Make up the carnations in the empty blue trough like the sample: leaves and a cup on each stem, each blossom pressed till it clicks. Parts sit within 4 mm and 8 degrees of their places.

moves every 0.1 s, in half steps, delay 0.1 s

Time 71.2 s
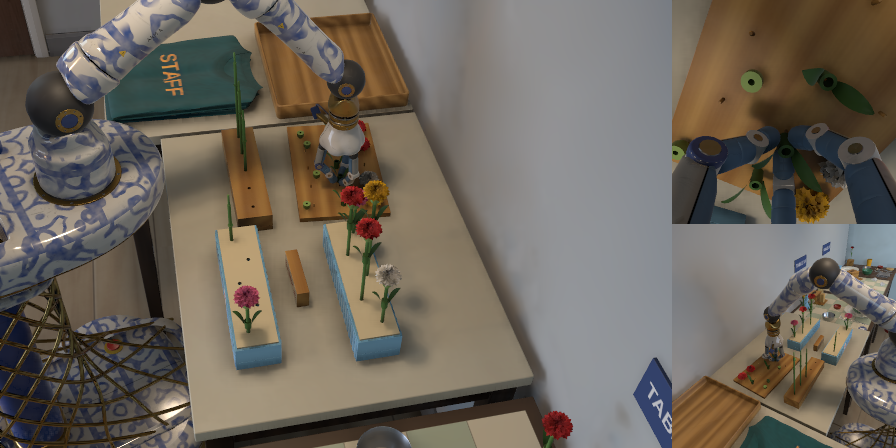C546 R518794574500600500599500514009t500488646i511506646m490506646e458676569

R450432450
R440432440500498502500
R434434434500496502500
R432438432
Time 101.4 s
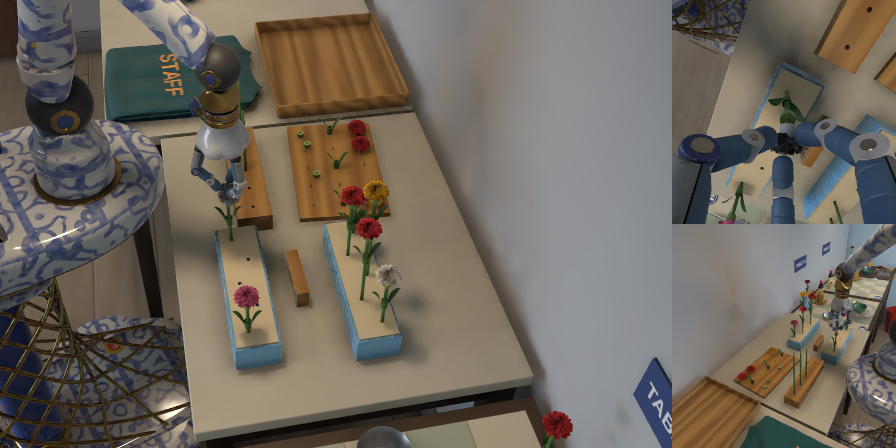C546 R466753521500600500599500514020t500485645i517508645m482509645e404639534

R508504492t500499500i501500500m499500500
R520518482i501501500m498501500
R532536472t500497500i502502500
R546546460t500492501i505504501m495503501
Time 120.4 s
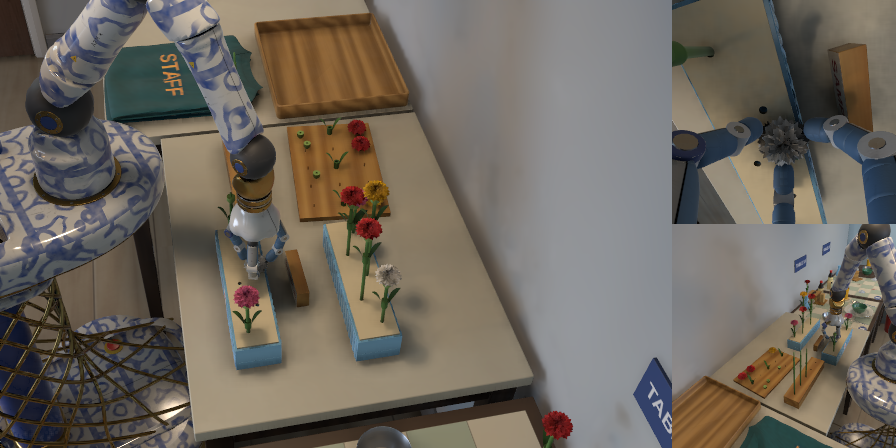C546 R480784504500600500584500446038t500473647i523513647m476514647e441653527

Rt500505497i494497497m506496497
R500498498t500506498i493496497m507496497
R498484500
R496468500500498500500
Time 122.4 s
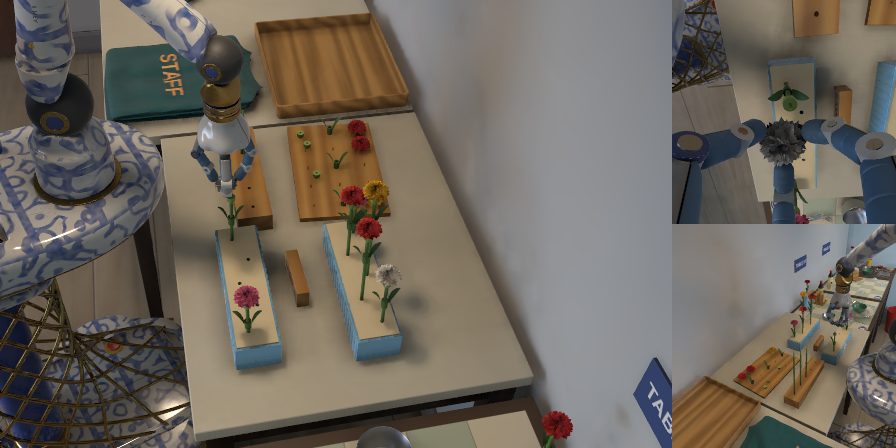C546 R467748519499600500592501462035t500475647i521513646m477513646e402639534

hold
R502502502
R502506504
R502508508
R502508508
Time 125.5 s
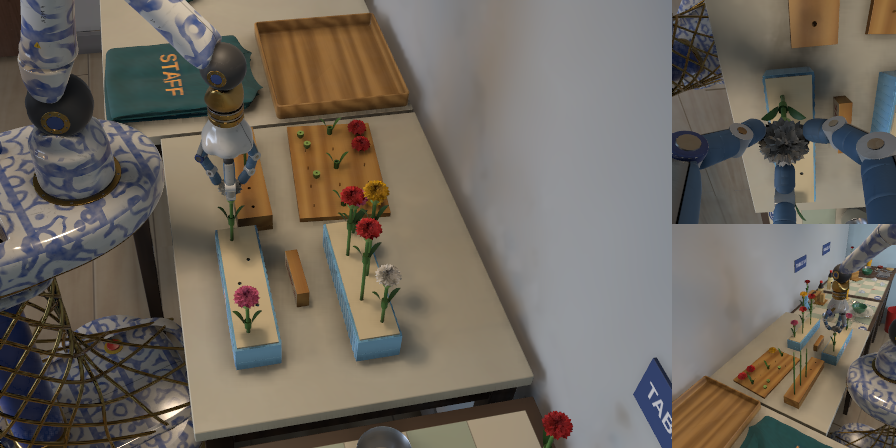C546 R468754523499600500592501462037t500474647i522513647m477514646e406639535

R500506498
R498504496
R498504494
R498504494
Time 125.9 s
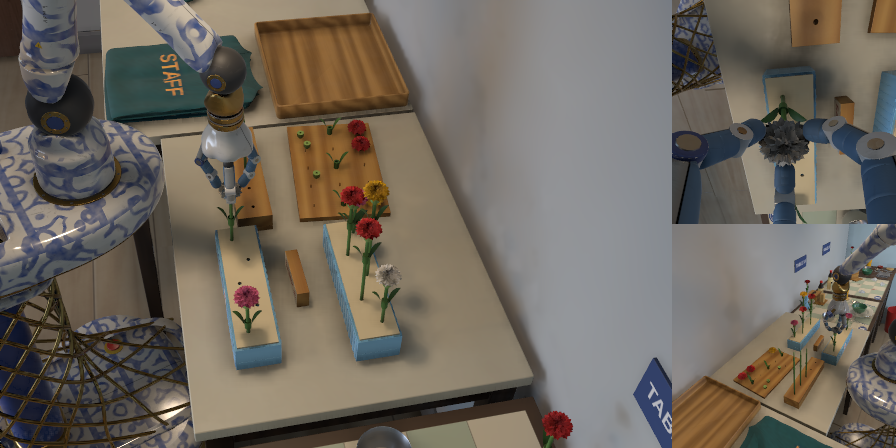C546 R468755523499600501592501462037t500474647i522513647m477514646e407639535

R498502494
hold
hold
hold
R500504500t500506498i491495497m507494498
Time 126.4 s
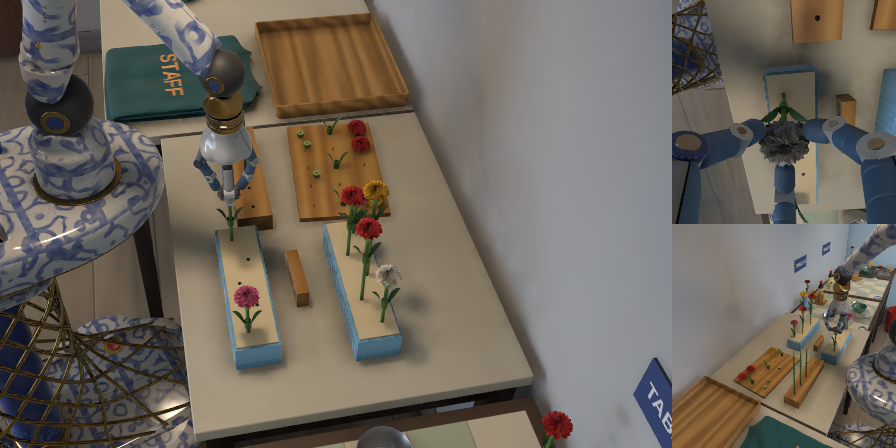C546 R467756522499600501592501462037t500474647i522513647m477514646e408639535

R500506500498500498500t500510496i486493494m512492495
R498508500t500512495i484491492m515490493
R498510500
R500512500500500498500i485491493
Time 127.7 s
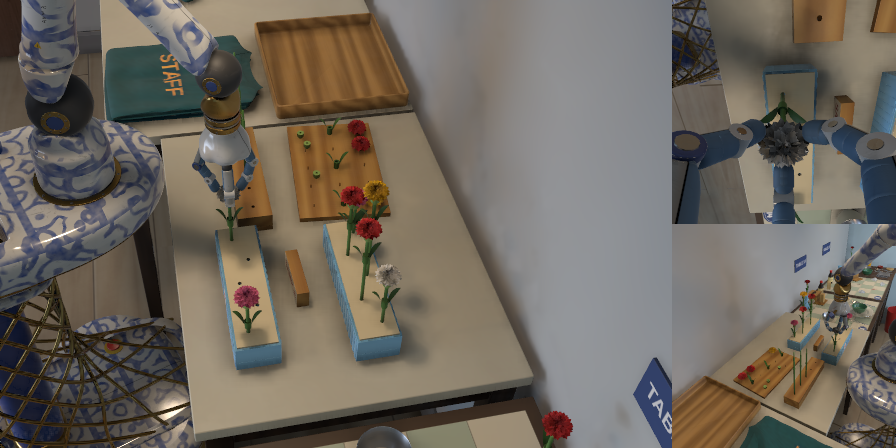C546 R467756522501600500594499467036t500474646i521513646m476513646e407639535

R500498500t500501499i498499499m502499499
Rt500500499i499500500m499500500
Rt500499500i500501500
Rt500499500i501501500m498501500
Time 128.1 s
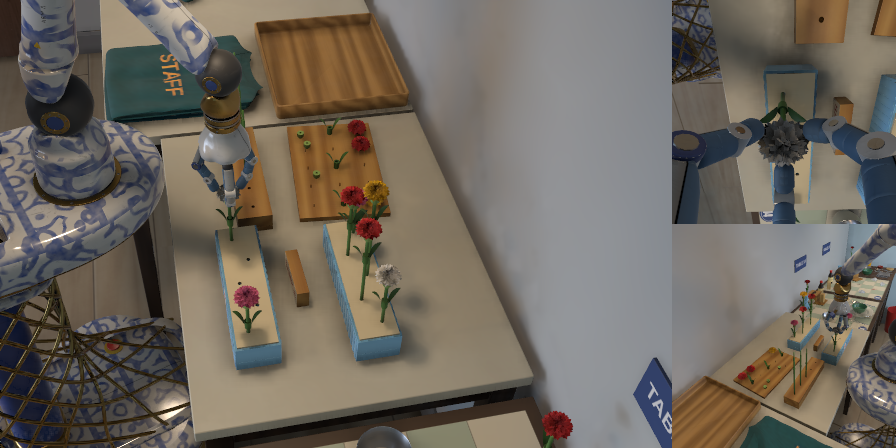C546 R467756522501600500595499468038t500473646i522513647m476514647e406639535

Rt500498500i502501500
Rt500496499i504502499m496502499
Rt500496500i504502500m497502500
Ri504502500m498501500
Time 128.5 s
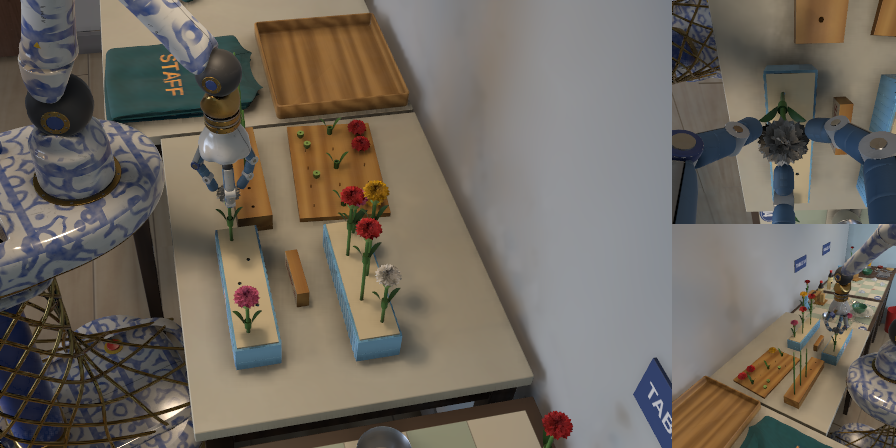C546 R467756522501600500595499468044t500470646i525515646m473515646e406639535

hold
Rt500499500
hold
Rt500499500i501500500
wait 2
R500482500
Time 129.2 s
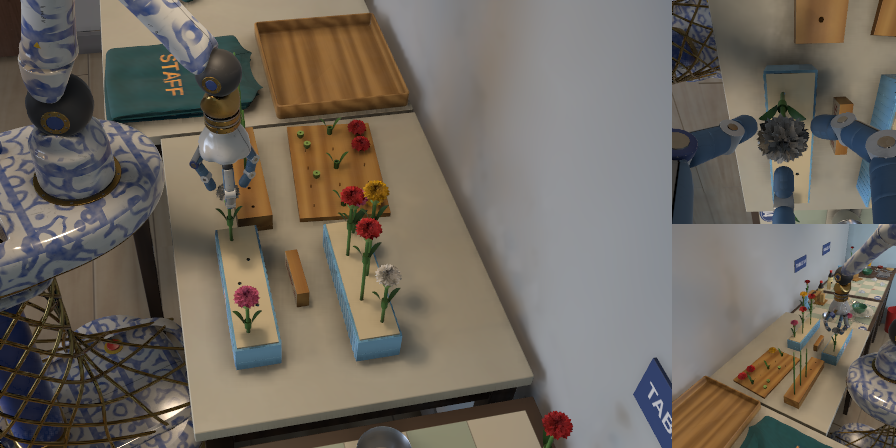C546 R467756522501600500595499468050t500467646i528516647m472516646e406639535

R500464502500498500500t500502500i498499500m502499500
R500458516500494500500t500508500i493496500m507496500
R502464534500492500500t500511500i490494500m510494500
R504470560500486502500t500511500i490494500m510494500
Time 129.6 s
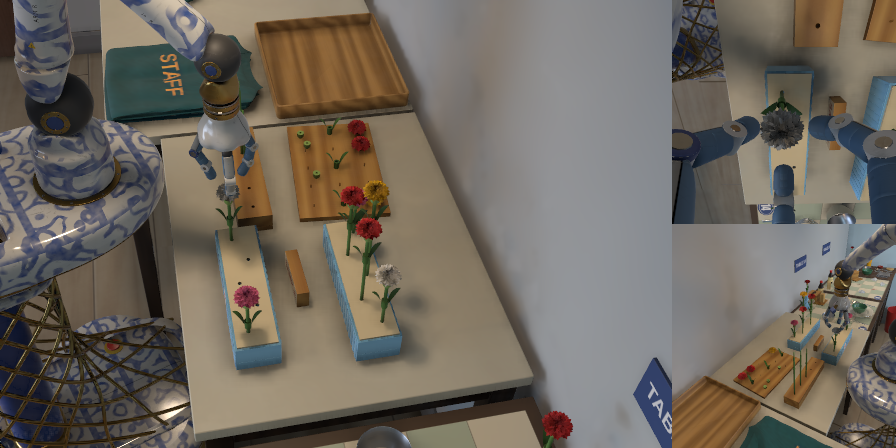C546 R467749524502600500596498471042t500472646i525515647m475514647e402639535

R504474584500480502500t500501500i498499500m502499500
R506478600500474500500t500501500i498499499m502499499
R506484606500472500500t500503500i497498500m503498500
R506490610502470502500t500502500i498499500m502499500
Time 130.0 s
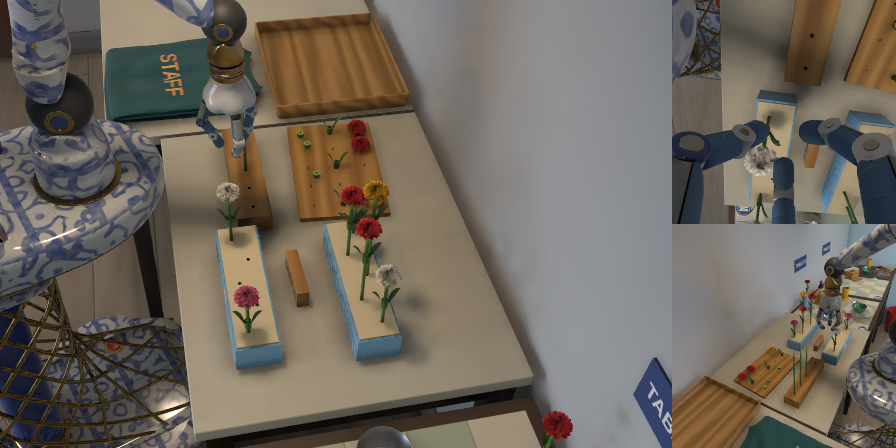C546 R468744543501600499599499486029t500477646i519511646m481511646e398638536

R504494612502470502500
R506496606502474500500t500500501
R504502598502478500500t500501500i499499500m501500500
R504508580502484502500t500502500i498499500m502499500
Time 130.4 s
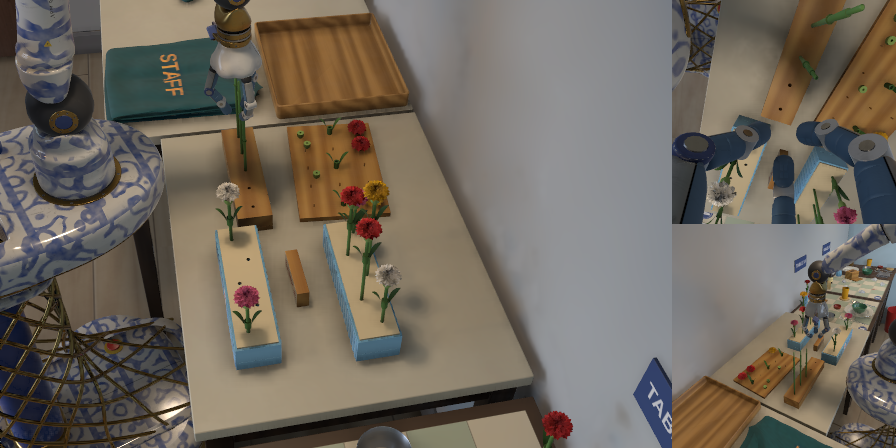C546 R469742566501600499600499506025t500479647i517510647m482510646e402639539

R504514558502490502500
R502522530502494500500
R500526510t500501500
R500518502
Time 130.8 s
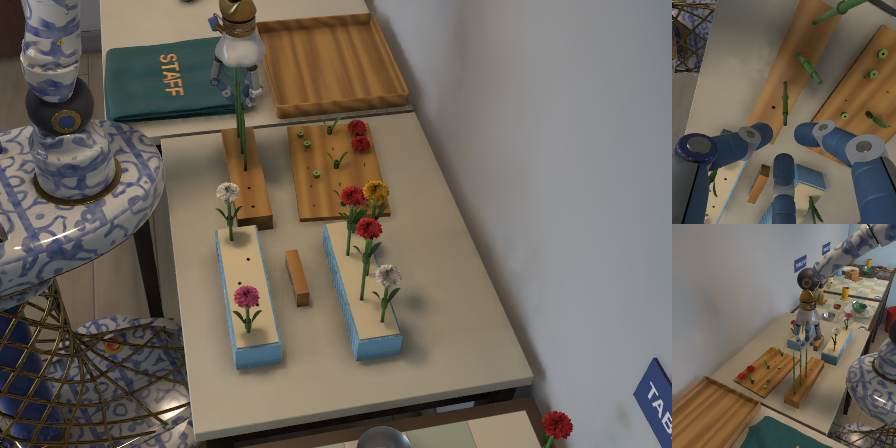C546 R469746576500600499599500513021t500481647i516509647m484509646e408640543

hold
hold
hold
R500514500
R498530500
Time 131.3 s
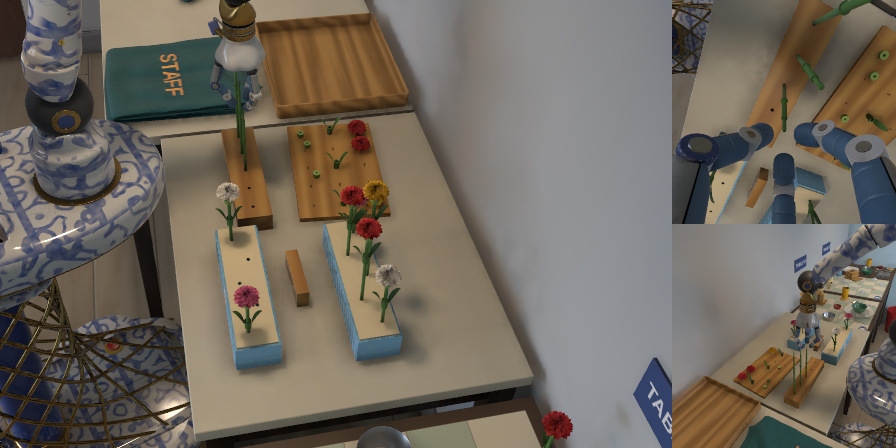C546 R469748576500600500599500513020t500482647i516509647m484509646e409640544

R498542500
R498548500t500503500i498499500m502499500
R500544500t500502499i497498499m503499499
R500536500t500506497i492495496m508495496
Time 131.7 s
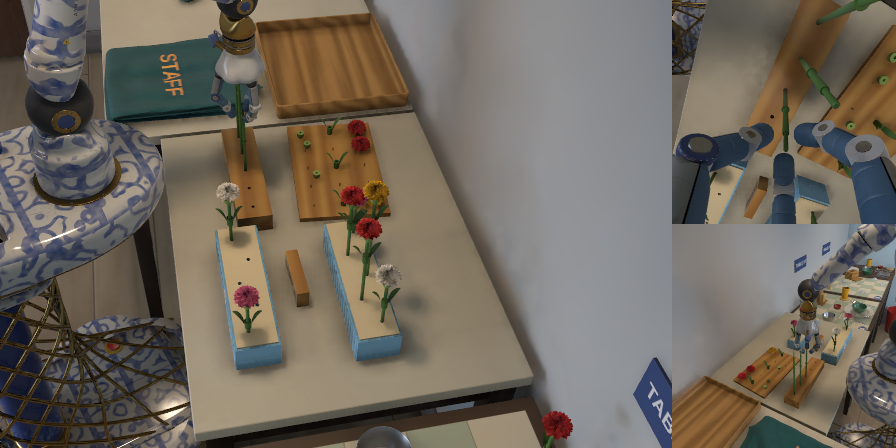C546 R469756576500600500599500513020t500482647i515509647m485509646e414641546

R498524500t500501500i499500500m501500500
R500512500t500504499i496498498m504497498
R500504500t500498502i502501502m498501502
R500502500t500503501i499499502m501499502
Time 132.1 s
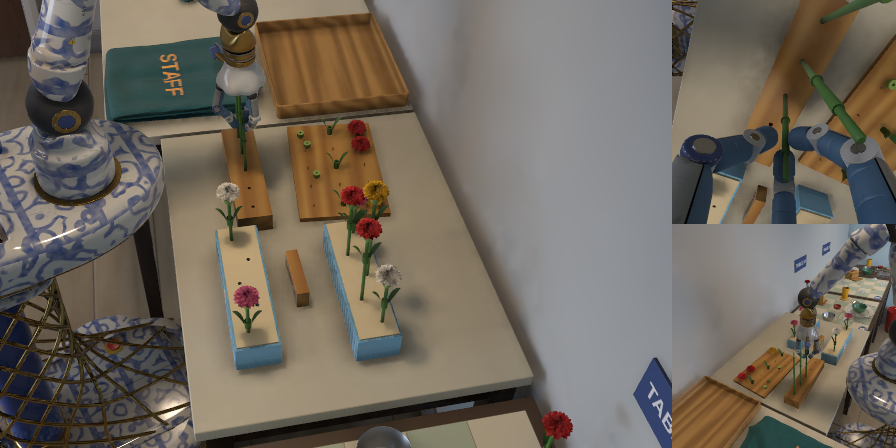C546 R469762576500600500599500513011t500486646i511507645m489507645e418642547

R500502500i499499502
Rt500504501i497498501m503498501
Rt500505500i495497500m505497500
Rt500505500i495497500m505497500
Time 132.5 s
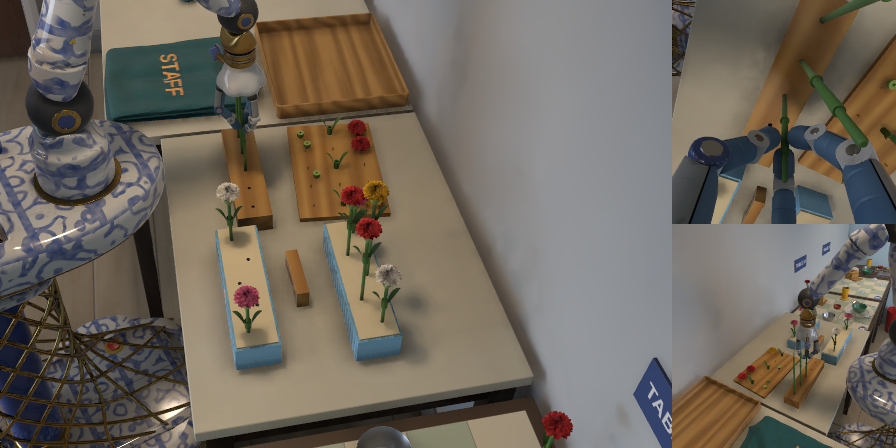C546 R469762576500600500599500513008t500489647i510506647m489506647e418642548

Ri497498500
Rt500505497i493496495m507496495
Rt500510494i487493491m513493491
Rt500513492i482490487m517490487
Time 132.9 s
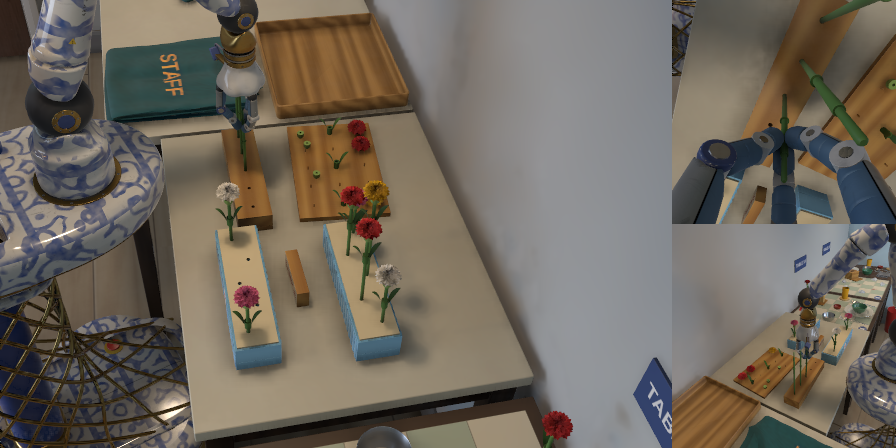C546 R469762576500600500599500513003t500491648i508505648m492505648e418642548

Ri483491489
Ri484491489m516491489
hold
R500496500
R500482500
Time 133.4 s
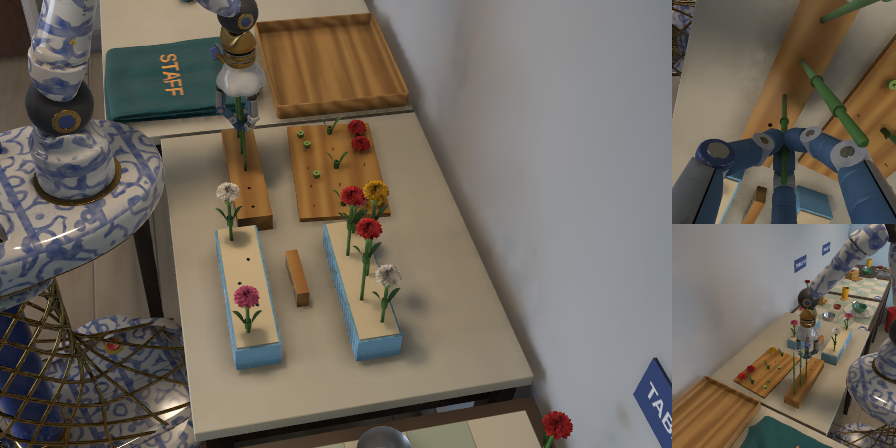C546 R469762576500600500599500513001t500492646i507504646m493504646e418642548

R500466500
R500458500
R502460496
R508466482
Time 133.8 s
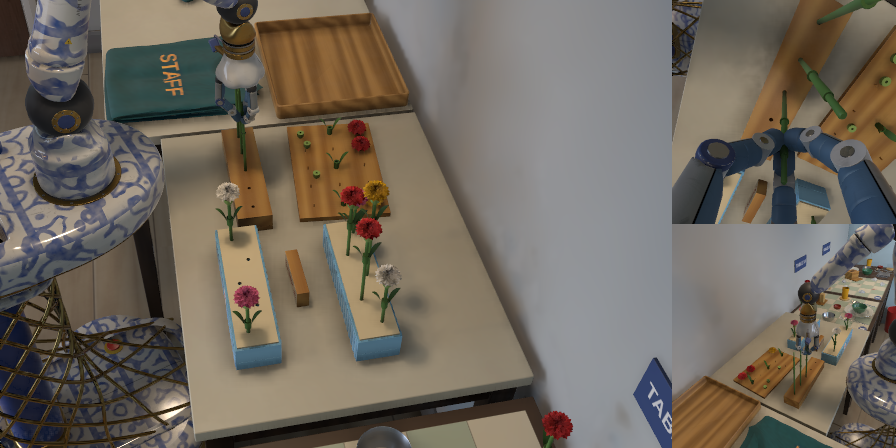C546 R469755576500600500599500513001t500492646i507504646m493504646e413641545

R514472464
R522478442
R526480424
R526482410
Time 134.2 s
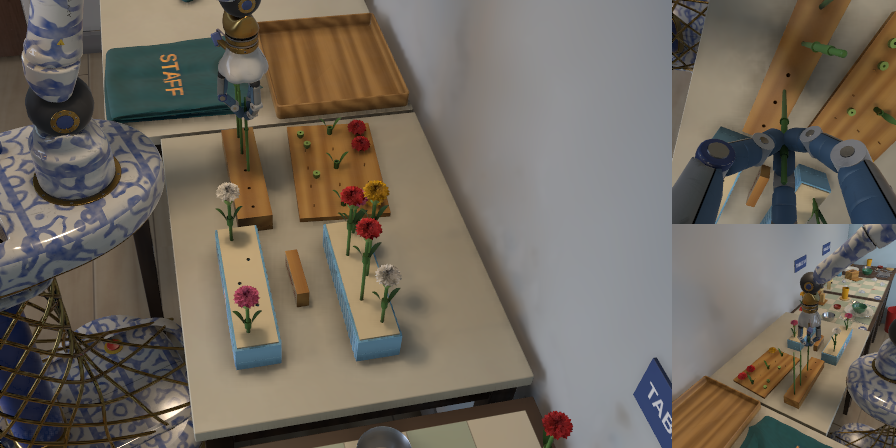C546 R472749567500600500599500513001t500492646i507504646m493504646e410640542

R522486402
R520488400
R518488398
R518488398
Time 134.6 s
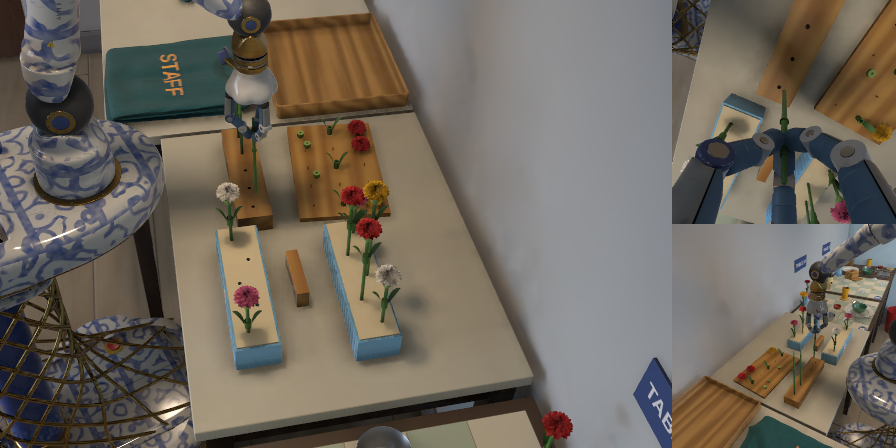C546 R477746546500600501599500513001t500492646i507504646m493504646e409640538

R514490398
R512492398
R510494398
R508496398
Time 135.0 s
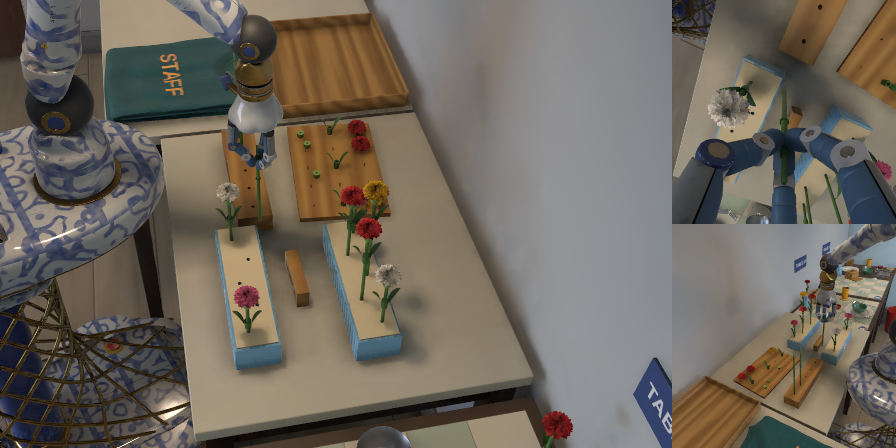C546 R480744527500600500599500513001t500492646i507504646m493504646e411640536

R506494396
R504496396
R504498398
R502502404
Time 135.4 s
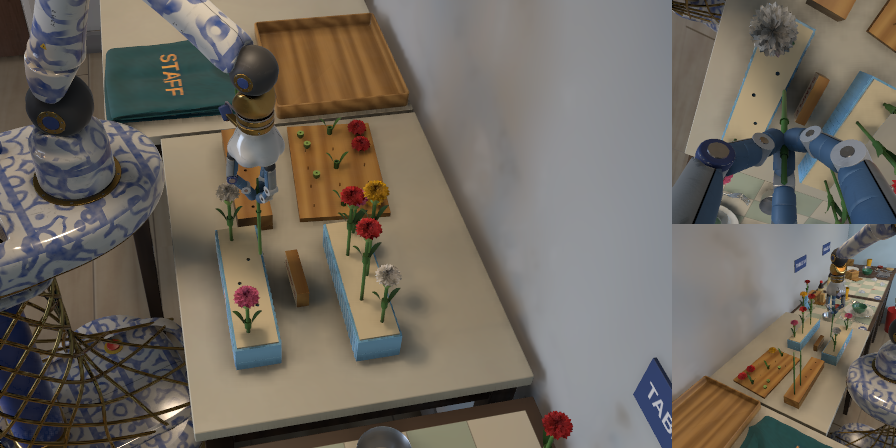C546 R482743501500600500599500513001t500492646i507504646m493504646e418642531

R500504412
R498508430m515490490
R500512450
R500518472
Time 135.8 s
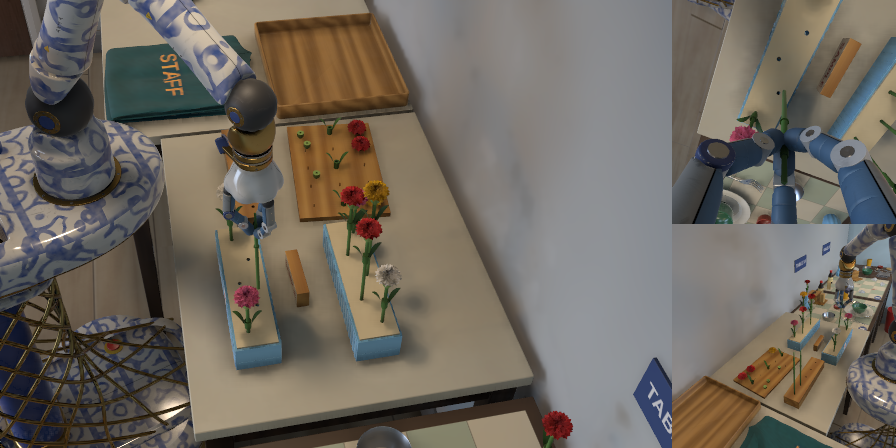C546 R482744485500600500599500513001t500492646i507504646m493504646e423644527

R500524492
R500516500
hold
hold
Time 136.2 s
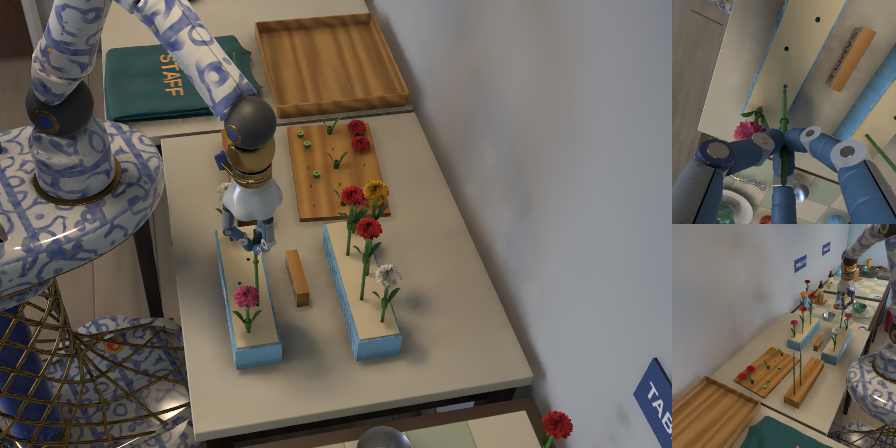C546 R482748482500600500599500513001t500492646i507504646m493504646e426645525

hold
R500504504
R498506506
R498506506500500502500
R500504504
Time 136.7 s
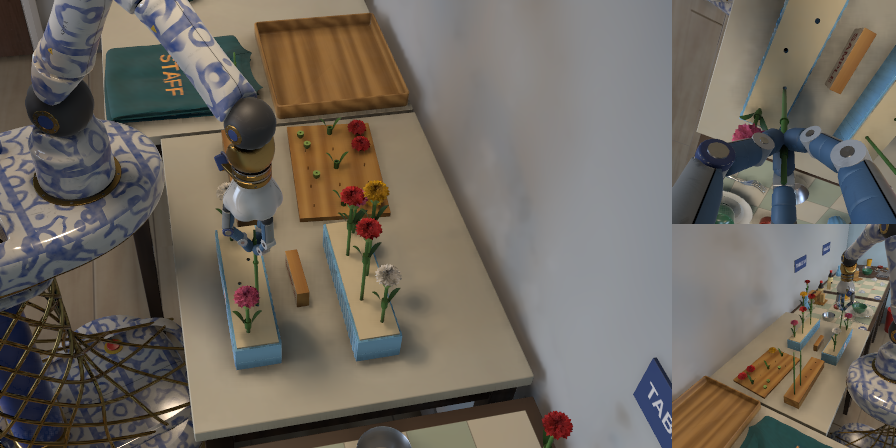C546 R482749483500600500599500513001t500492646i507504646m493504646e426645525

hold
hold
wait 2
R500502502
R500504500
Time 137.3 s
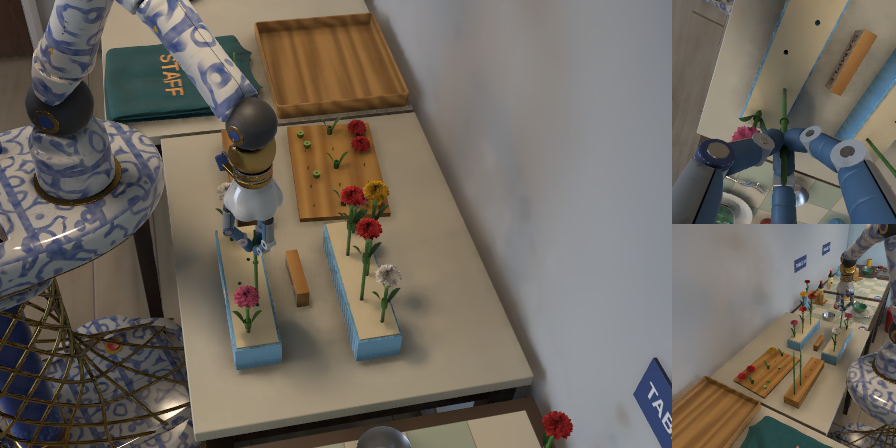C546 R482750483499600500599501513001t500492646i507504646m493504646e427645525

R502506500
R502508498
R500510500
R498508500
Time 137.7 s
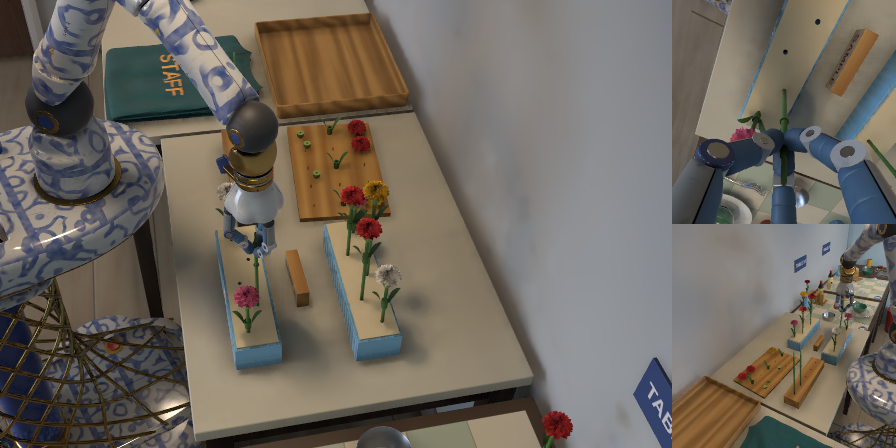C546 R482752483499600500599501513001t500492646i507504646m493504646e428646525

R498504500
R500502500
hold
hold
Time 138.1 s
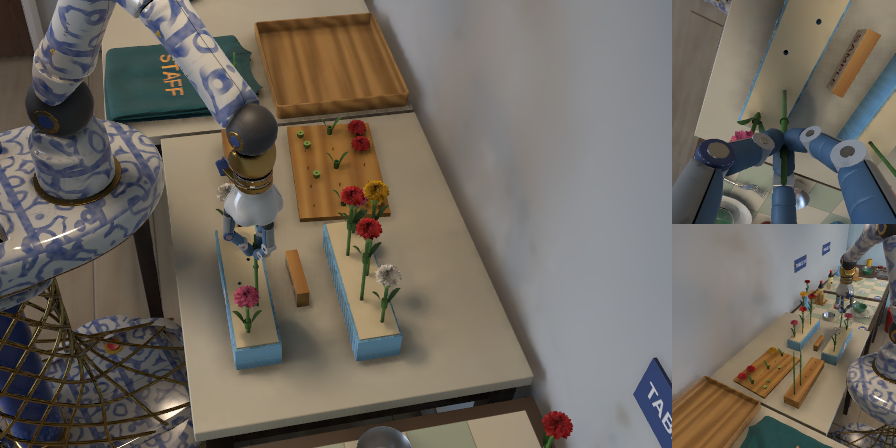C546 R482752483499600500599501513001t500492646i507504646m493504646e428646525

hold
hold
R500508500t500510494i486493491m513492491
R498518500t500507496i489495494m510494494
R498524500t500505497i492497496m507495496
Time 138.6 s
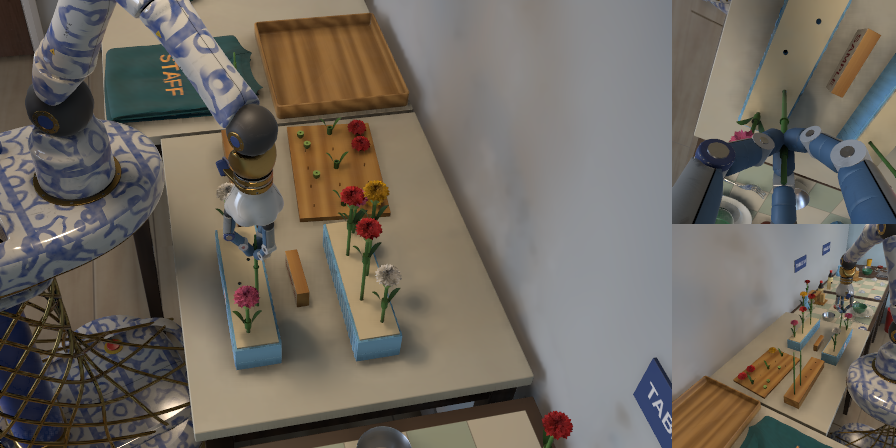C546 R482753483499600500599501513001t500492646i507504646m493504646e428646525

R500526502t500504498i494498497m505496497
R500524502t500504498i495499497m504497497
R500520500t500503499i496499498m503498498
R500512500t500502499
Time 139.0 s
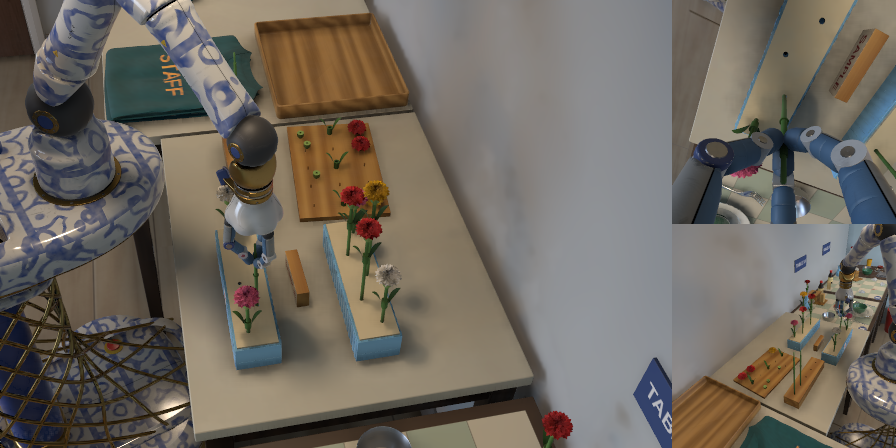C546 R482758483499600500599501513002t500491646i508505647m492504647e431647524

R500506500i498499499m502499499
Rt500501500i499500500m501499500
Rt500500499i501500500m499500500
Rt500499500i501501500m499500500
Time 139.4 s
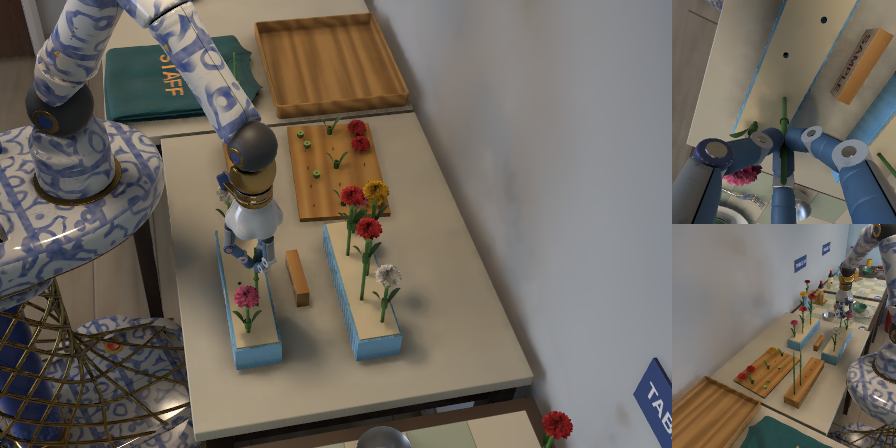C546 R482760483499600500599501513004t500491647i508505647m491505647e432648524

R500500500t500498499i502501499m498501499
Rt500497500
Rt500495500i504502500m496502500
Rm497502500
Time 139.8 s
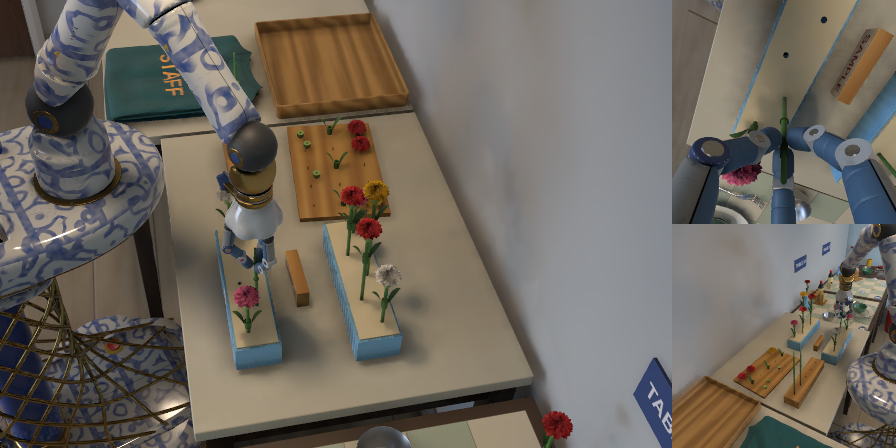C546 R482760483499600500599501513008t500488646i510506646m489506646e432648524

hold
Rm499501500
hold
hold
hold
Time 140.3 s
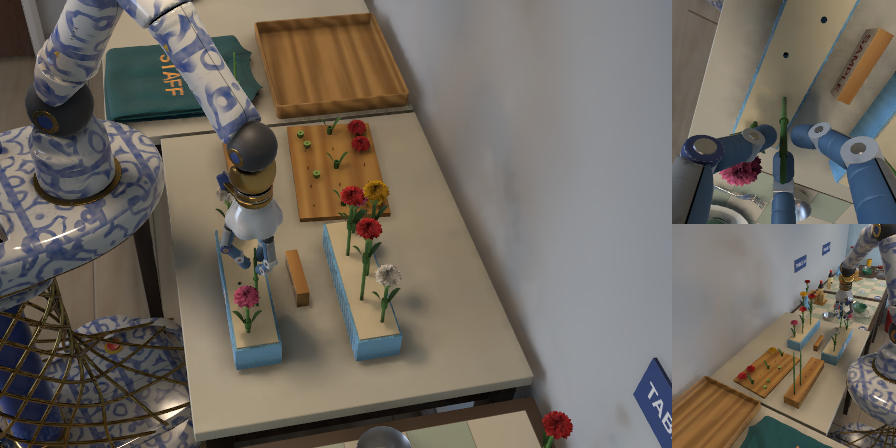C546 R482760483499600500599501513015t500484647i513508647m487507646e432648524

R500482500
R500462500
R500446500
R500442502t500497500i503501500m498502500
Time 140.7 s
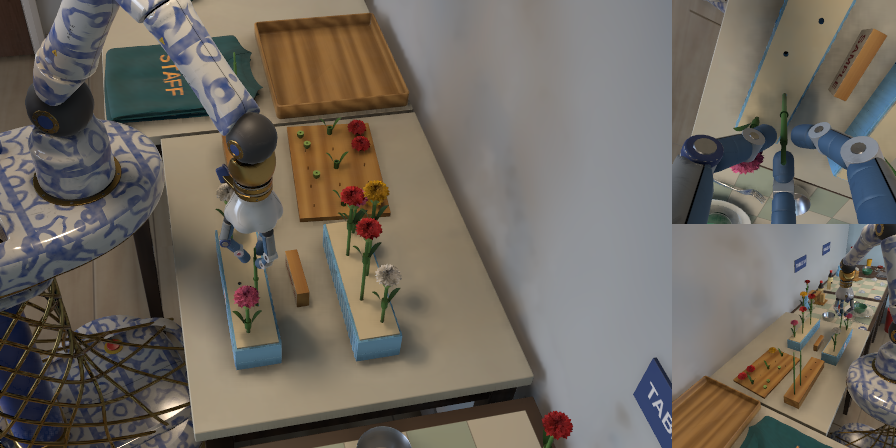C546 R482753483500600500599500513015t500484647i513508647m487507646e428646525

R500450506500500500500t500494500i506503500m495503500
R502464514i505503500m495503500
R508482534
R514496556
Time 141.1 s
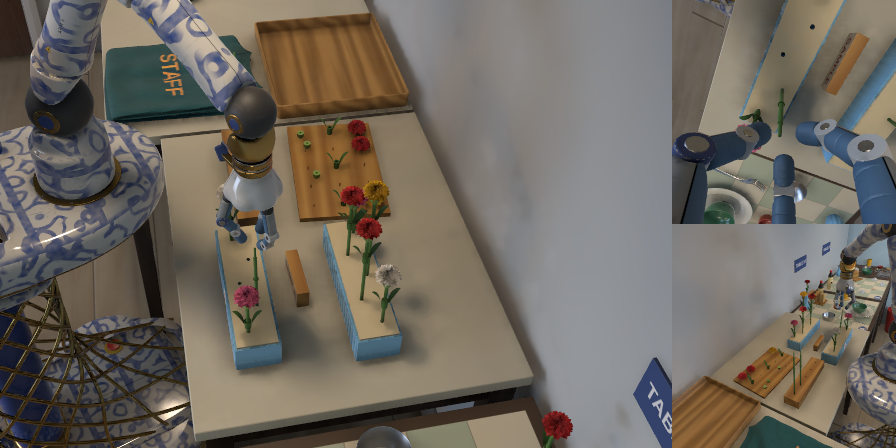C546 R483745487500600499599500513026t500479647i518510647m482510646e423644527

R522510578
R526520590
R530528594
R532532594
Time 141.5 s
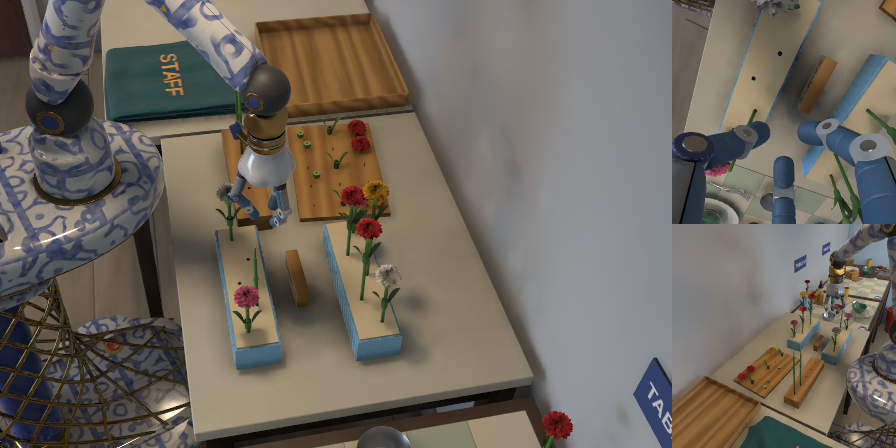C546 R487748503499600499599501513027t500479647i518511647m482511647e423643531

R536534590
R538536590
R538538588
R540540586
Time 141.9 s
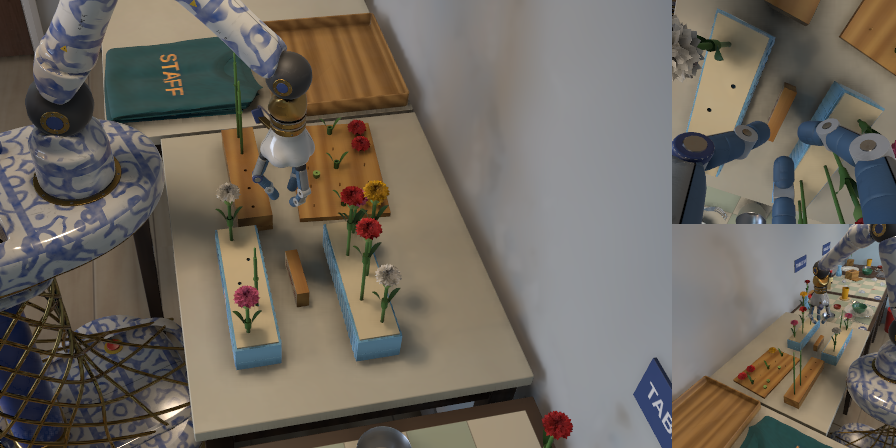C546 R494756522499600499599501513027t500479647i518511647m481511647e429645536

R542542586
R546544584
R546546580
R548548578
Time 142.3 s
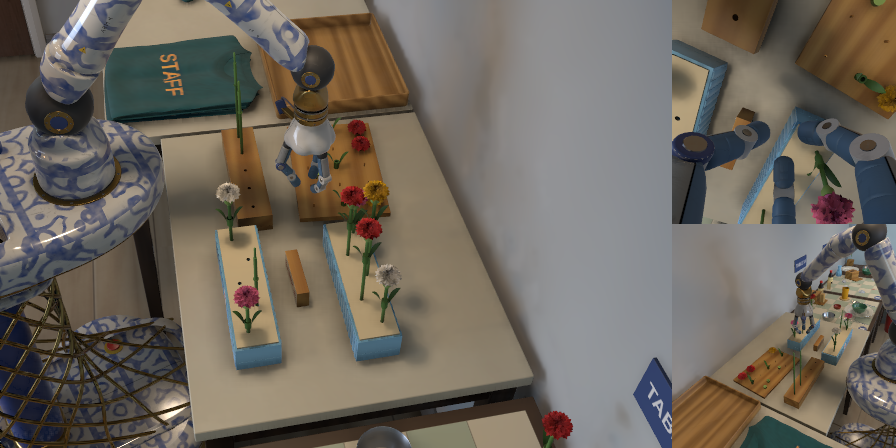C546 R504765541499600499599501513027t500479647i518511647m481511647e439651543

R548552574
R546554568
R538554554
R528550536
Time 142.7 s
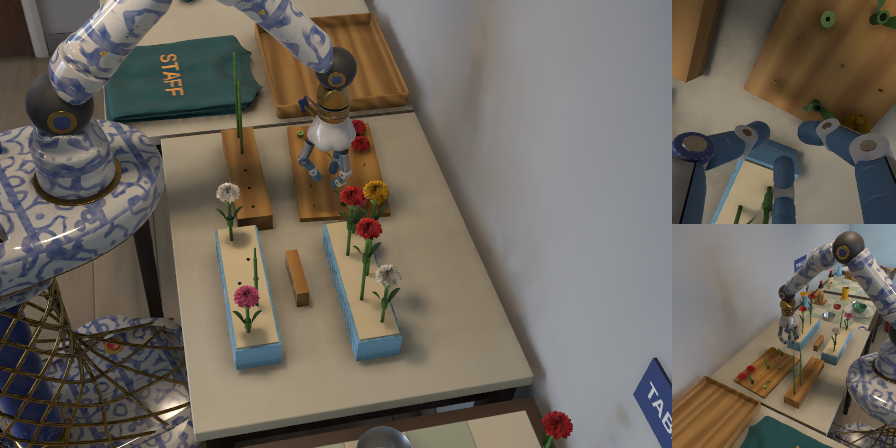C546 R513777556499600499599501513027t500479647i518511647m481511647e450661551

R516544518
R506534504
R500518500
R500506498
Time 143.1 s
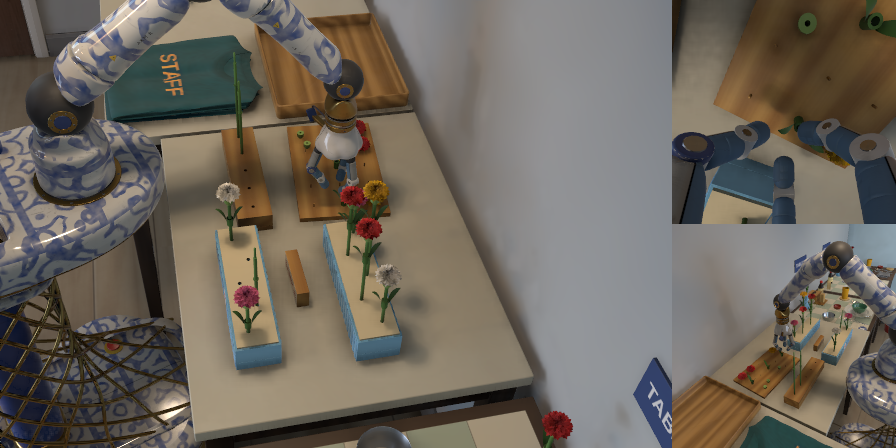C546 R516786560499600500599501513027t500479647i518511647m481511647e457668554

hold
hold
R500486500
R500480500
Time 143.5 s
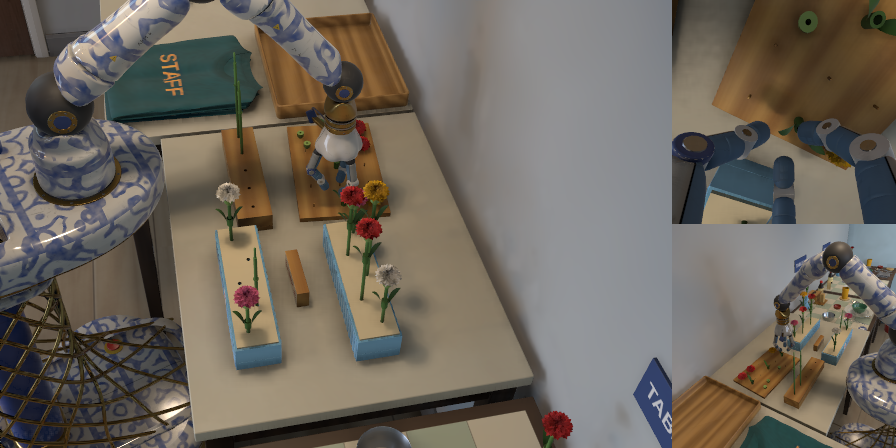C546 R516785560499600500599501513027t500479647i518511647m481511647e457667554

R500494500
R500514500
R500516500
R500506500
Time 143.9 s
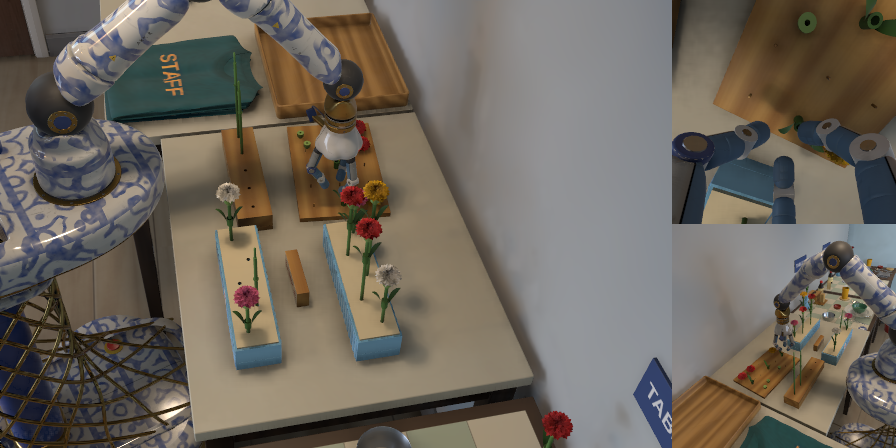C546 R516786560499600500599501513027t500479647i518511647m481511647e457668554

hold
hold
R502512500500500498500
R502524502
R506532502
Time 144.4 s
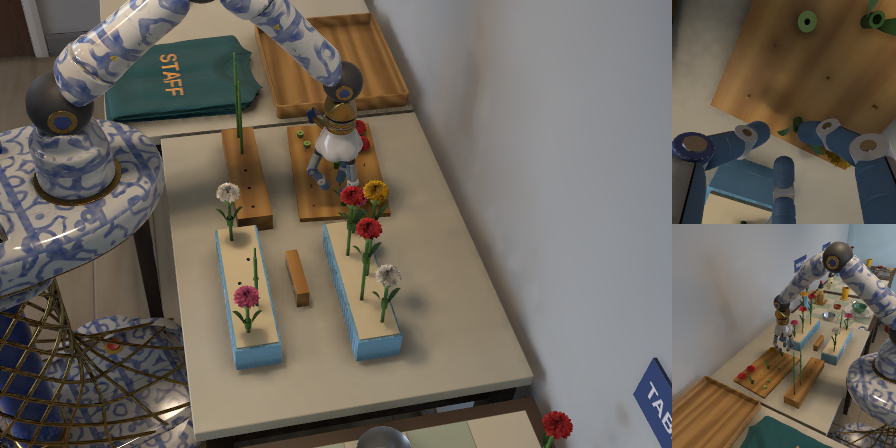C546 R517788560500600500599500513027t500479647i518511647m481511647e458669554

R510536502t500503500i497498500m502499500
R514534502t500502499i497498499m503499499
R516528502t500504499i494497498m505497498
R512520500t500501500i499500500m501500500
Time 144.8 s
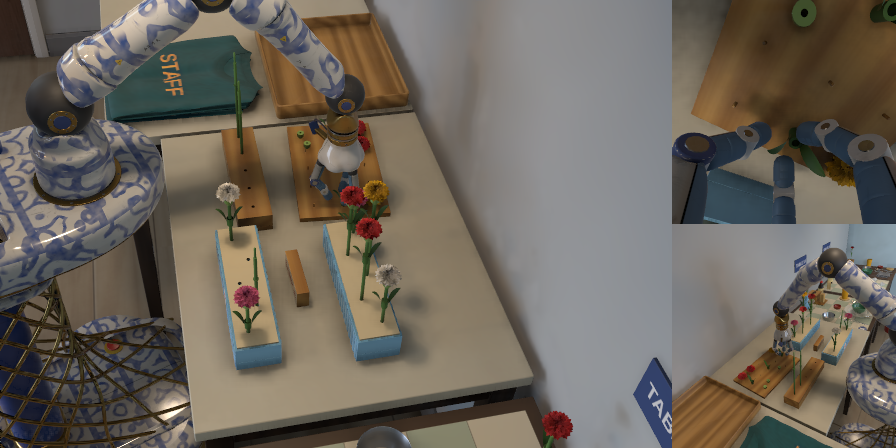C546 R519794560500600500599500513023t500480646i517510647m483510646e461674555

R508512500t500503500i496498499m503498499
R504508500t500500501i500500501m499500501
Rt500504501i497498501m503498501
R502500500t500504501i497498501
